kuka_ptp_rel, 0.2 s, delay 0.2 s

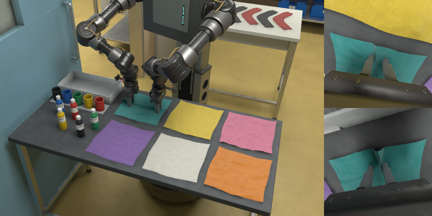R joints 71 11 -119 109 -65 -28 80, 343 -101 13, 0 0 -100, -96 -28 0, 26. L joints 71 0 -123 110 -65 -29 126, 296 53 13, 0 0 -100, 96 28 0, 26. Torso joints 864. Base. Camera 1478 931 1142, -64 -47 -61, -59 80 1

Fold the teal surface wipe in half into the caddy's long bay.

R: PTP_REL {A1 0.00, A2 -0.02, A3 0.00, A4 0.02, A5 -0.03, A6 -0.01, A7 0.05}
R: GRIP(21.4)
L: GRIP(21.9)
